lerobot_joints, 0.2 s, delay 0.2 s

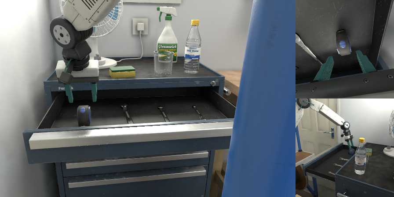R joints -44 28 99 -22 41 59, 747 394 98, 35 0 -94, 0 100 0, 60. Camera 53 302 346, 93 -15 -35, -15 -99 2
{"j1.pos": -44.3, "j2.pos": 27.8, "j3.pos": 98.7, "j4.pos": -21.7, "j5.pos": 41.0, "j6.pos": 59.1, "grip.pos": 54}

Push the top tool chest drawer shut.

{"j1.pos": -44.9, "j2.pos": 26.0, "j3.pos": 99.1, "j4.pos": -21.3, "j5.pos": 42.5, "j6.pos": 59.0, "grip.pos": 54}
